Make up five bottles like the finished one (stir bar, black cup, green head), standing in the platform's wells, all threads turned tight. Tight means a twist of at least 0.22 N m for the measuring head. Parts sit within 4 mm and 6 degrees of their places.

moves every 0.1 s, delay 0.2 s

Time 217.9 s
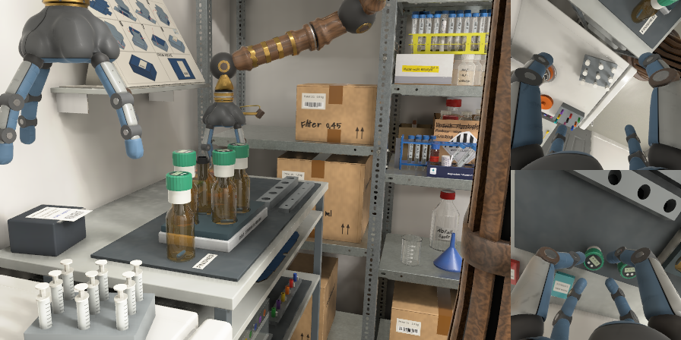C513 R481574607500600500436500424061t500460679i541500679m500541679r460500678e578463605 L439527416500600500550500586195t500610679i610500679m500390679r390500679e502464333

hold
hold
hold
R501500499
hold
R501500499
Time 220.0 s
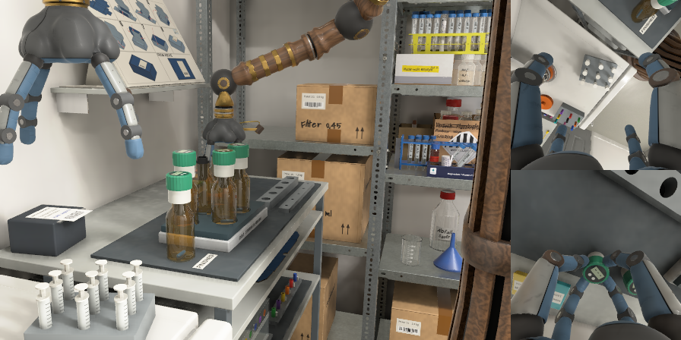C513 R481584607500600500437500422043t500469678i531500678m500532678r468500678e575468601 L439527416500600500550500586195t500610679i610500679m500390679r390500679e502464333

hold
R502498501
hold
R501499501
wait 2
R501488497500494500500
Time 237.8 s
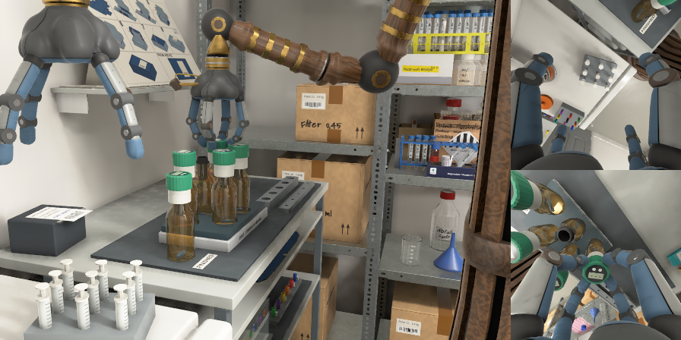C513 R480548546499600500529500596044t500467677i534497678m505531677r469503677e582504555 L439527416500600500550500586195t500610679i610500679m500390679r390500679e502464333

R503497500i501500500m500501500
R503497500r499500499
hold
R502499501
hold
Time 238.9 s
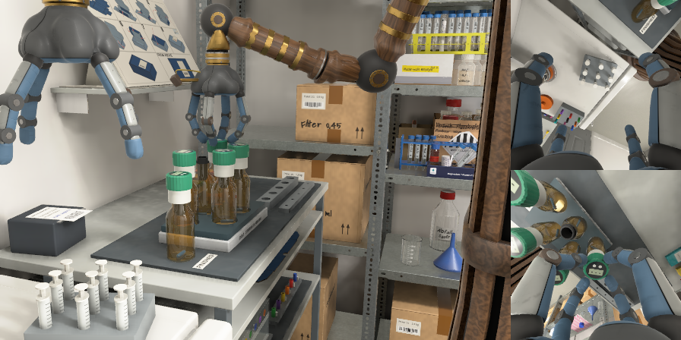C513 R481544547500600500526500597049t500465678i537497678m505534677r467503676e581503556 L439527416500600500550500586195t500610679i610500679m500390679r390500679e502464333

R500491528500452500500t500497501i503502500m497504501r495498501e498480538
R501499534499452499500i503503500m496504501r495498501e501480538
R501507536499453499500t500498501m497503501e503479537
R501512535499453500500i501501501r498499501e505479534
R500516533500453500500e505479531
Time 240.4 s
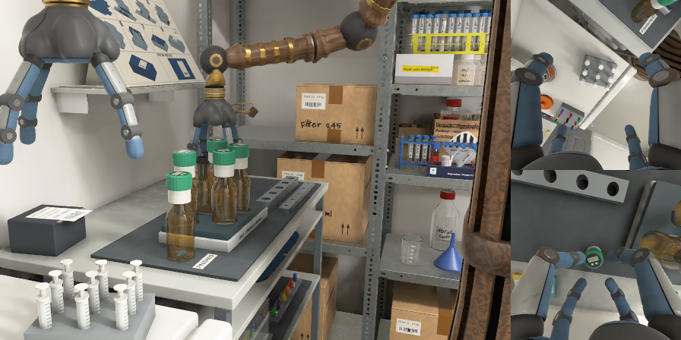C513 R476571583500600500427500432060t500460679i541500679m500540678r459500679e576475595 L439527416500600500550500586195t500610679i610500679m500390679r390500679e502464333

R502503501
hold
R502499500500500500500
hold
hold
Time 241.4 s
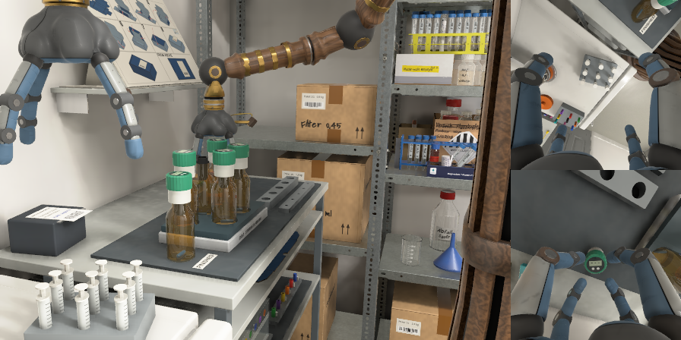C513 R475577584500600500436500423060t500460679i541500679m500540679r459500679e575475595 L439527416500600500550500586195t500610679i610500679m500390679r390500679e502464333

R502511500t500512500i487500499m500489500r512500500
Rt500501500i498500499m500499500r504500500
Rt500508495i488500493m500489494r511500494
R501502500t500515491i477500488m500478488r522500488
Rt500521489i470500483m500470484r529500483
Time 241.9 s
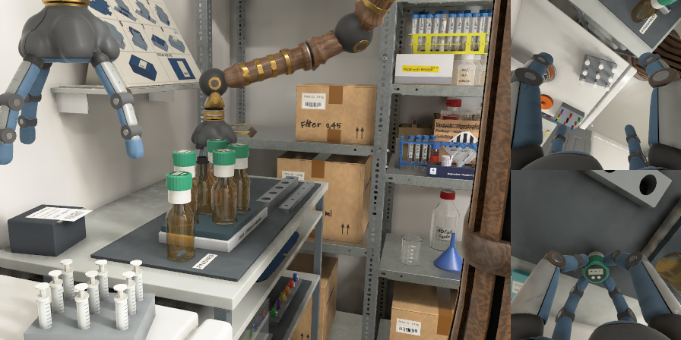C513 R475584584500600500436500423046t500468680i533500679m500534679r467500680e574478591 L439527416500600500550500586195t500610679i610500679m500390679r390500679e502464333

Rm499472485
R502498500500499500500t500519490r528499485
R502488499500494500500i471500485
R502475497500487500500e500487512
R502460493500473501500e499478520
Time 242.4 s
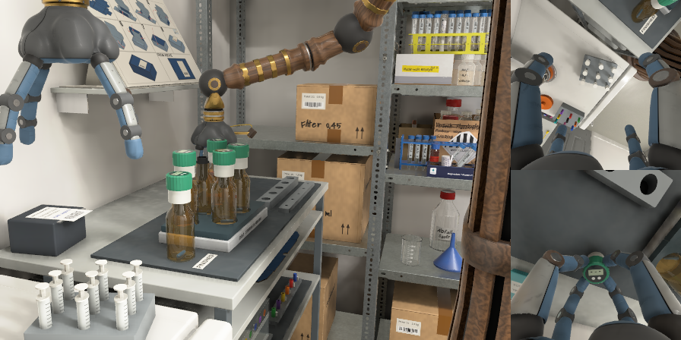C513 R475582583500600500439500421044t500469678i532500679m501533678r468501678e574477592 L439527416500600500550500586195t500610679i610500679m500390679r390500679e502464333

R501449489500460500500e497470525
R501444487500454500500e494465526
R502442486500452499500e492461525
R501442482499450499500e488459521
R500445477499449499500e484460517
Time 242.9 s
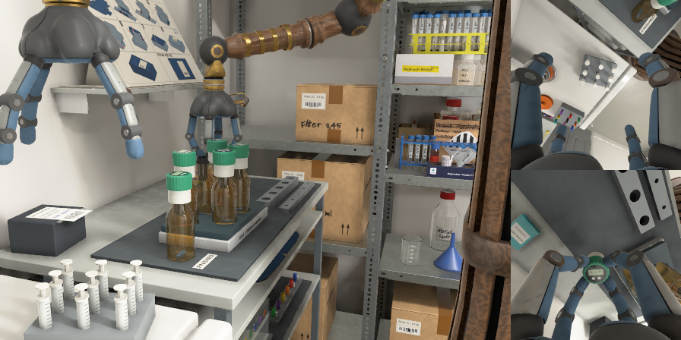C513 R475556578499600501506501400044t500469678i532500679m501533678r468501678e574461606 L439527416500600500550500586195t500610679i610500679m500390679r390500679e502464333

R499450469499448499500e479462511
R499456461500448499500e474466505
R497463453500451500500e470471499
R497472447499452499500e466477492
R497485444499451499500e463483486
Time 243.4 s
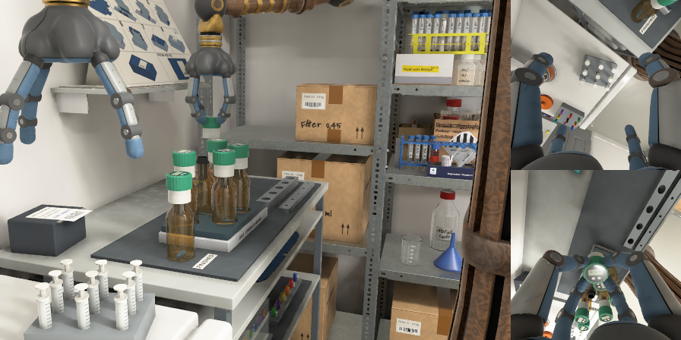C513 R475532562500600501580501440044t500469678i532500679m501533678r468501678e566444611 L439527416500600500550500586195t500610679i610500679m500390679r390500679e502463333

R497498444499449500500e463490481
R499513449499451500500e466497478
R500523457499456500500e471502478
R502524470499468500500
R503518483499480501500i471501485
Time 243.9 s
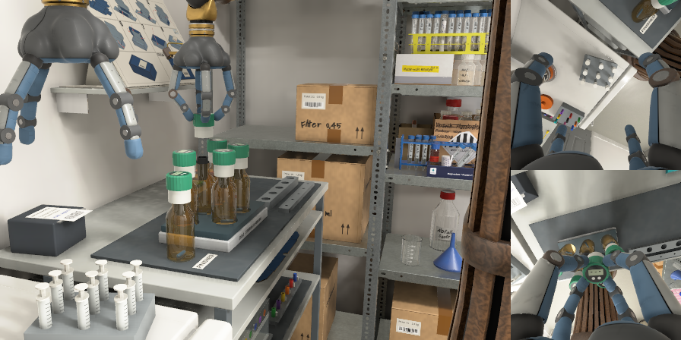C513 R473531533501600500596499529044t500469678i532500679m501533678r468501678e548436604 L439527416500600500550500586195t500610679i610500679m500390679r390500679e502463333

R502509493499490501500
hold
R501499500
R501499500500500500500
hold
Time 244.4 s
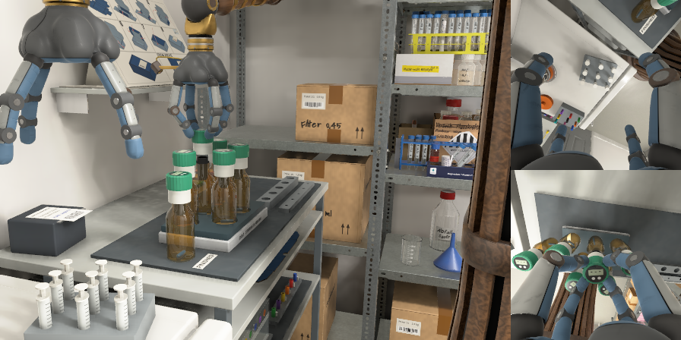C513 R473538526500600500585500553044t500469678i531500679m501533678r468501678e542438598 L439527416500600500550500586195t500610679i610500679m500390679r390500679e502464333

hold
hold
hold
hold
hold
R502508500
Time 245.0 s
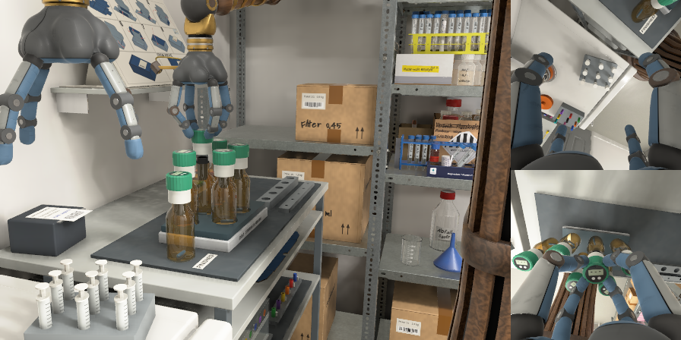C513 R473538526501600500584500554044t500469678i531500679m501533678r468501678e542438598 L439527416500600500550500586195t500610679i610500679m500390679r390500679e502464333

R503516500
R503518500
R502515501500503501500
R502510501500521501500
R502505501500541500500
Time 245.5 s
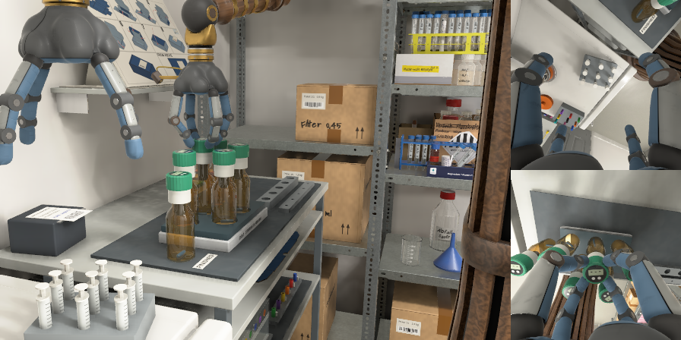C513 R473544526501600500585500553044t500469678i531500679m501533678r468501678e542441597 L439527416500600500550500586195t500610679i610500679m500390679r390500679e502464333

R503505501500550500500e509524494
R502505501500551500500e509523494
R502505501500551500500i472502485m498472485r528498485e510524493
R502505501500552500500e511526492
R502505500500552500500e512527490
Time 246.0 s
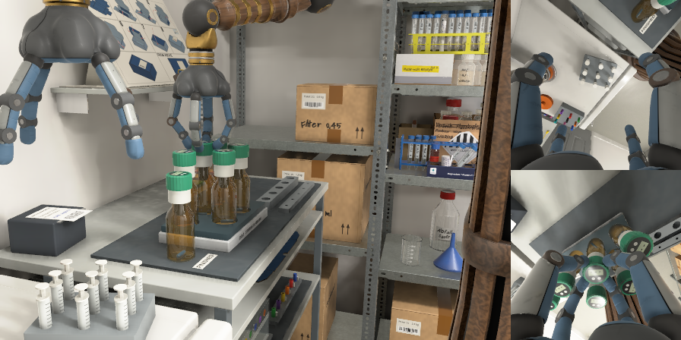C513 R473546526500600500595500468044t500469678i531500678m501532678r468501678e548453595 L439527416500600500550500586195t500610679i610500679m500390679r390500679e502464333

R502505500500551500500e512527489
R502505501500551500500e512527487
R502505500500553500500e512528486
R502505500500554500500
R502505500500554500500
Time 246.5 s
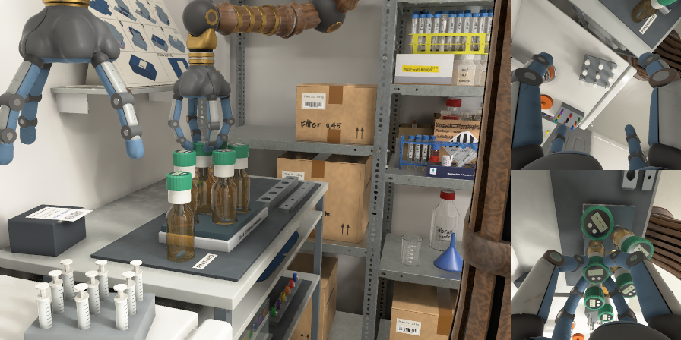C513 R473546526500600500527500404044t500469678i531500678m500532678r468500678e555467590 L439527416500600500550500586195t500610679i610500679m500390679r390500679e502464333

R502505501500553500500
R502505501500553500500
R501505501500554500500e511526477
R501505500501555500500e510524476
R502505500501556500500e510525473
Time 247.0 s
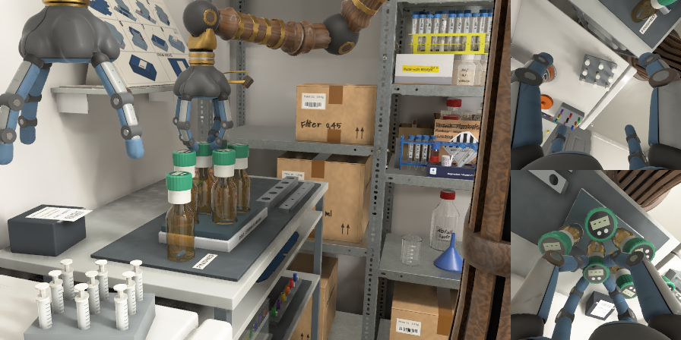C513 R473546526500600499433499426044t500469678i531500678m500532678r468500678e563482580 L439527416500600500550500586195t500610679i610500679m500390679r390500679e502464333

R502505501500557500500e511525471
R502505501500557500500e510523471
R502505501501556500500e508520470
R502505501501556500500e507519470
R502505501500557500500e506517471
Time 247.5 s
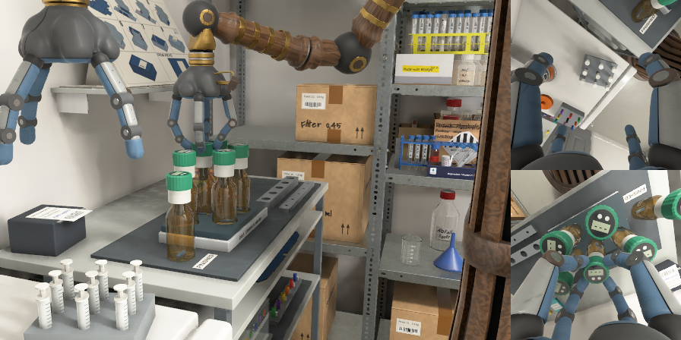C513 R473546526500600500402500522044t500469678i531500678m500532678r468500678e568494565 L439527416500600500550500586195t500610679i610500679m500390679r390500679e502464333

R502505501501557500500t500515493i477501489m498477489r523498489e505514473
R502505501501555500500t500506498i491501497m499491497r509499497e504511475
R502505501501554500500t500499500i500501500m500501500r499500500e504510476
R503504501500554500500i501500500e503509478
R502503501500554500500t500499500i501500500m500502500r499500500e502507481
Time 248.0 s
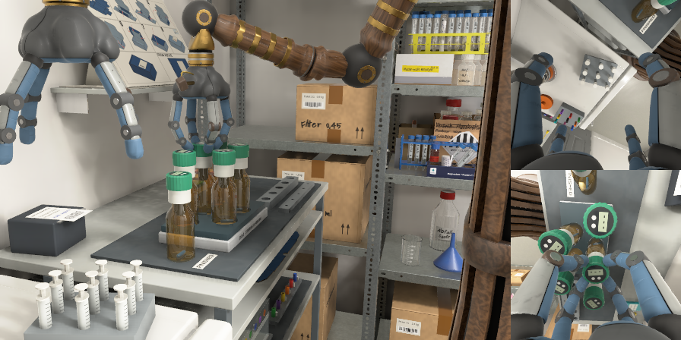C513 R473546526500600500470500595046t500467679i532499679m501533678r467500679e571501551 L439527416500600500550500586195t500610679i610500679m500390679r390500679e502464333

R502499501501538500500t500498500i502500500m500502500r498500500
R502497501501515500500t500496500i503501500m500504500r496500500
R502496500500487501500t500497499i503501499
R502496501500463501500m500501500r498500500
R502496501500451500500t500499500i502500500e494491520
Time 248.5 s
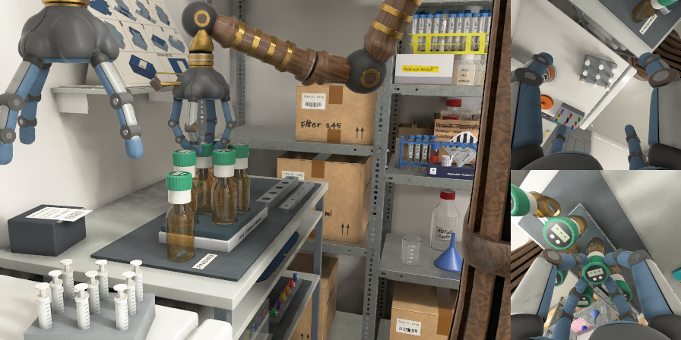C513 R473546526500600500515500599054t500463678i536500679m501537678r463500678e572503546 L439527416500600500550500586195t500610679i610500679m500390679r390500679e502464333

R501497501500447500500e493489525
R501498500500446500500m499501500r499500500
R502498500500446500500t500499500e493487525
R502498500500446500500
R501499501499445500500
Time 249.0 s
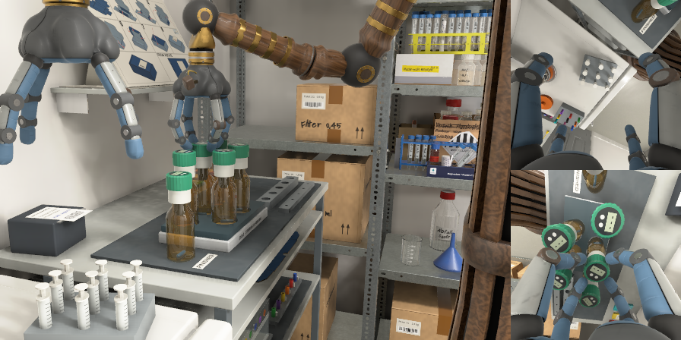C513 R473545526500600501426499567056t500462678i538500679m500538678r462500679e570498558 L439527416500600500550500586195t500610679i610500679m500390679r390500679e502464333

R501499500499444499500e489480530
R502499501500443500500
R502499501500444500500
R502499501499445499500i501500500e487475527
R501499500499446499500
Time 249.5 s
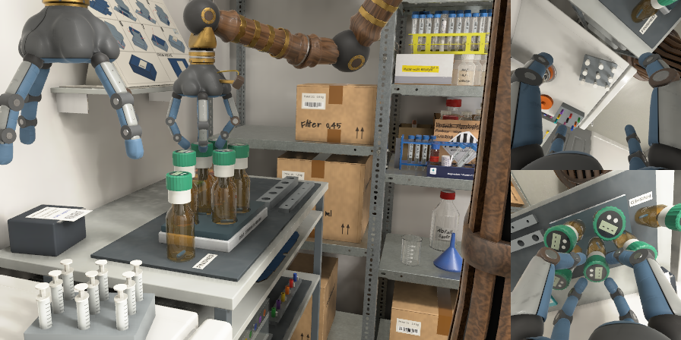C513 R473545526499600501406500467057t500461678i538500679m500538678r462500679e566489573 L439527416500600500550500586195t500610679i610500679m500390679r390500679e502464333

R501499500500447500500
R501499500500446500500e486472522
R502499501499446500500
R501499501499447500500
R501499500499448500500
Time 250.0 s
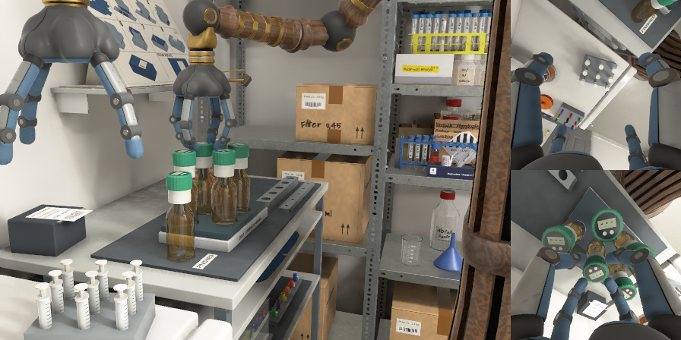C513 R473545526500600500480500402057t500462678i539500679m500538678r462500679e559474586 L439527416500600500550500586195t500610679i610500679m500390679r390500679e502463333

R501499500500448500500e484472514
R502499500500448500500
R502499500500449500500
R501500501499449500500
R501501501499449500500
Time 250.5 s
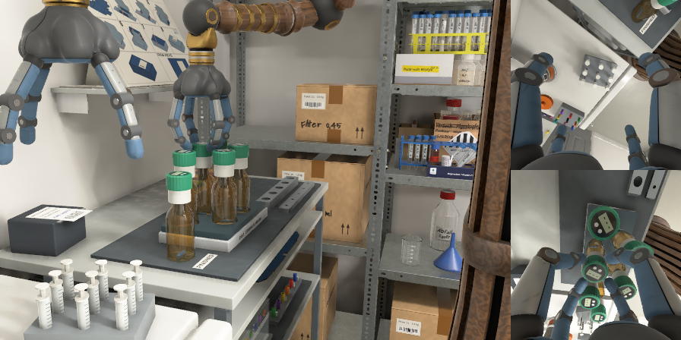C513 R473545526500600500571500430057t500461678i539500679m500538678r462500679e551460593 L439527416500600500550500586195t500610679i610500679m500390679r390500679e502464333

R502501501500455500500t500504500i495500500m500496500r504500500
R502500500500469500500t500509500i490500500m500491500r510500500e490484502
R502501500500484500500t500511500i488500500m500490500r511500500
R501502500499494500500t500499500i493500500r507500500
R502503501t500504497i492500495m501492496r509500495
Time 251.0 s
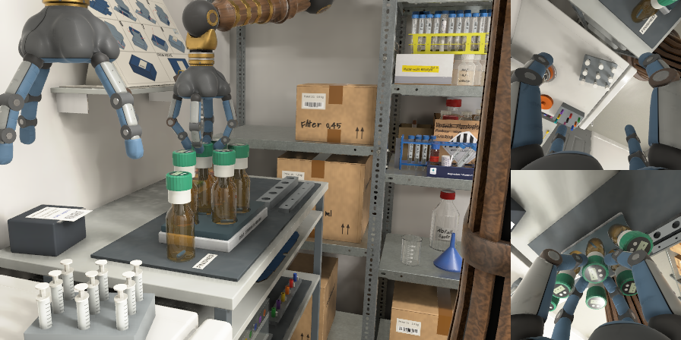C513 R473546526500600500600500491046t500467679i533500680m500533679r467500680e546450596 L439527416500600500550500586195t500610679i610500679m500390679r390500679e502464333

Rt500513493i481500489m501482490r520500489
Rt500520490i473500484m501475485r528501484
Rm500476487r527501485
Rt500518491i474500486
R503502501501510500500
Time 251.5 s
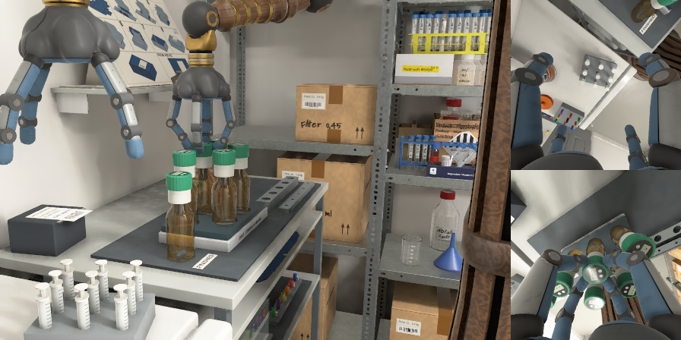C513 R473547526500600499600500492043t500468678i531500678m500531677r468500678e547450596 L439527416500600500550500586195t500610679i610500679m500390679r390500679e502464333

R503503501501530500500
R502503501500546500500
R502503501500552500500
R502504501500552500500e511525490
R502504501500553500500
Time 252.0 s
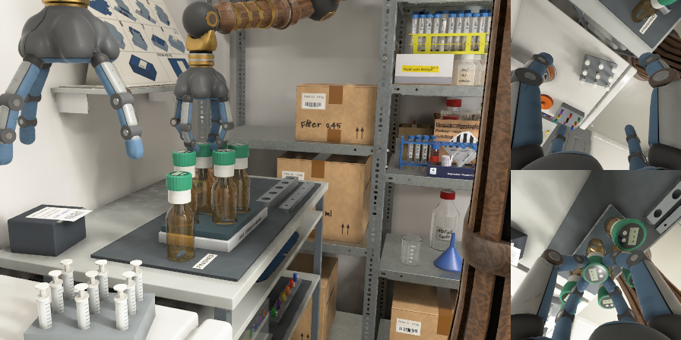C513 R473547526500600500579500439043t500468678i532499678m500531677r468500678e551459593 L439527416500600500550500586195t500610679i610500679m500390679r390500679e502464333

R502503501500554500500
R502503501500554500500
R503504501500554499500
R503503501501555499500e511527481
R502503501501556500500
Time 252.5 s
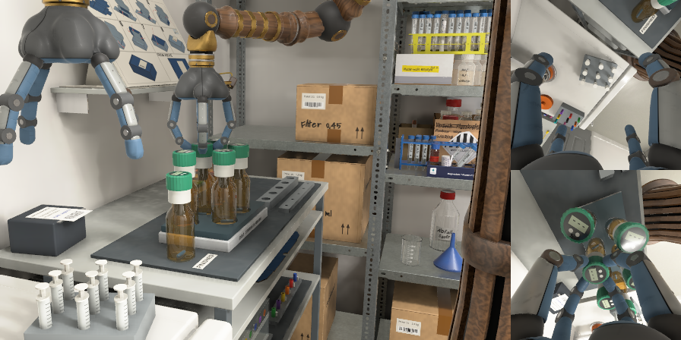C513 R473547526500600499493499400043t500468677i531500678m500531677r468501678e558473586 L439527416500600500550500586195t500610679i610500679m500390679r390500679e502464333

R502504501501557500500r526499486
R503503501500557500500e511526474
R503503501500557500500
R503504501500557500500
R503504501500557499500e508522471
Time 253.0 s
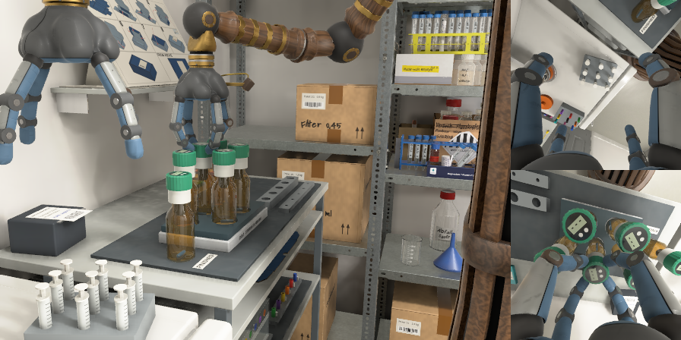C513 R473547526499600500415499447043t500468677i532500678m500531677r468500678e564485577 L439527416500600500550500586195t500610679i610500679m500390679r390500679e502464333

R503504500501557499500e506519472
R502504500501557500500e506518471
R503503500500557500500e506516471
R503503501500557500500t500514494i479500490m499481491r521499490
R503504501500556500500t500505498i492500497m500492497r508500497
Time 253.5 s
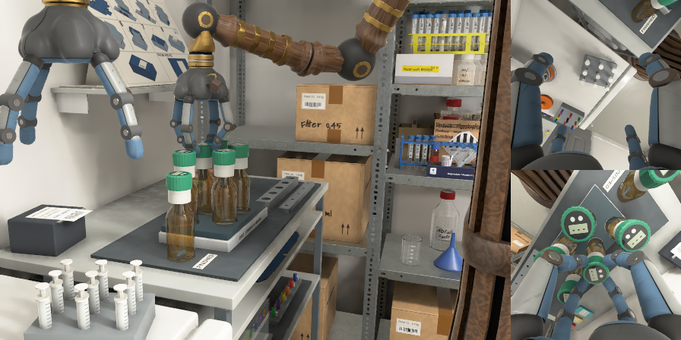C513 R472547526500600500412500548043t500468677i532500678m500531677r468500678e569496562 L439527416500600500550500586195t500610679i610500679m500390679r390500679e502464333

R504503500500555500500t500499500i501500500m500501500r499500500e503509477
R503503500501554499500t500499500e501507481
R503502501500554499500t500498500i501500500m500501500r498500500
R503500501500543500500t500498500i501500500m500502500r498500500
R503498501501521500500i502500500
